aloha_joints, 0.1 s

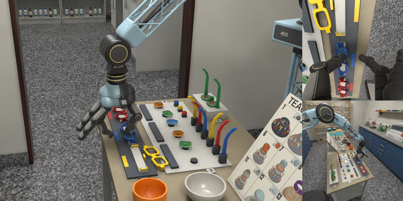R joints 0 67 -7 66 10 50 6, 892 -61 38, -3 1 -100, 96 -27 -3, 36, tips 0 -31 175, 30 124 157, 0 28 178, -30 125 157. Torso joints 664. Base. Camera 1350 908 630, -47 -78 -41, -86 50 3
[0.009, 1.174, -0.130, 1.143, 0.169, 0.869, 0.105, 0.24, 0.000, -0.031, 0.175, 0.030, 0.124, 0.157, 0.000, 0.028, 0.178, -0.030, 0.125, 0.157, 0.664, 0.000, 0.000, 0.000]

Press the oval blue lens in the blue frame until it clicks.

[0.002, 1.152, -0.132, 1.193, 0.168, 0.808, 0.105, 0.24, 0.000, -0.032, 0.177, 0.030, 0.124, 0.157, 0.000, 0.028, 0.178, -0.030, 0.125, 0.157, 0.663, 0.000, 0.000, 0.000]
